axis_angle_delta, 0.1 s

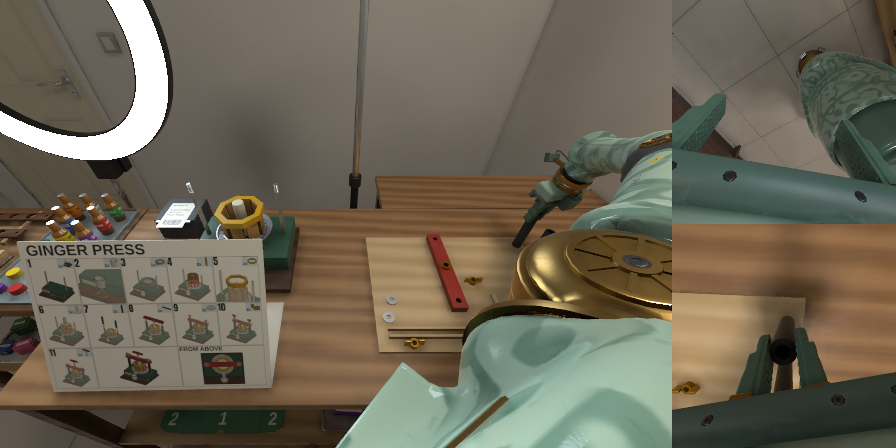R 135 -840 946, 18 -11 -98, -50 -87 0, 22. L 154 336 781, -1 0 -100, 0 -100 0, 110. Base. Head -45 41. Camera 112 -60 1421, 53 -53 -66, -71 -71 0

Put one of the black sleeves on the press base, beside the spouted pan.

right position: 0.9 1.1 2.2; rotation: -0.58 -0.81 0.12 0.1; gripper: 0.0
left position: 0.0 0.0 0.0
base: 0.0 0.0 0.0
